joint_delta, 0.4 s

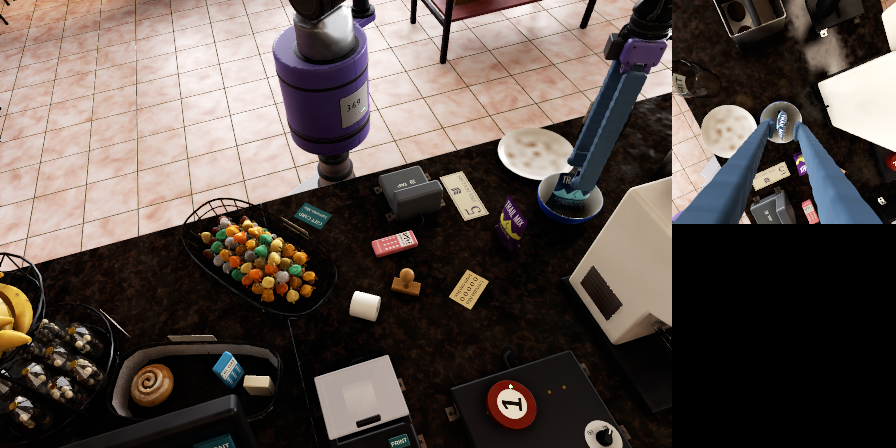R joints -3 39 85 -6 55 -24, 823 11 1077, 4 -8 -100, 50 -86 9, 52. Torso joints 249. Camera 957 -818 1847, -46 38 -80, 72 69 -9

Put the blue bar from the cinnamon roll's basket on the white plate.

R547455508503533468500
